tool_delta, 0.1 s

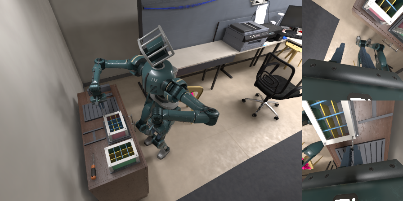R -399 961 848, 0 100 0, -93 0 -37, 8. L 28 897 558, 0 100 0, -67 0 75, 44. Base. Camera 1975, 0 72 69, 100 1 0

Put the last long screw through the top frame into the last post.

R501501503501501500492 L500500500500500500500 B500500500
